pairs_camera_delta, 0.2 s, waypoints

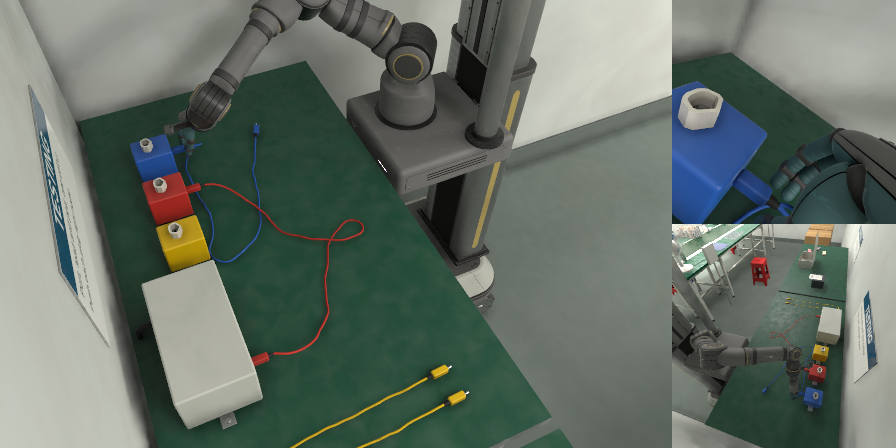R -333 -175 1312, -20 70 69, -40 -70 59, 24, tips 13 21 104, 18 58 105, 3 58 105. Base. Camera 940, -1 -64 -77

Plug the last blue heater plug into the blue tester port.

position x=+0 y=+0 z=+0 grip=-1 thumb thumb_x=+0 thumb_y=+0 thumb_z=+0 index index_x=+0 index_y=-1 index_z=+0 middle middle_x=+0 middle_y=+0 middle_z=+0 | base forward=+0 left=+0 turn_left=+0.0
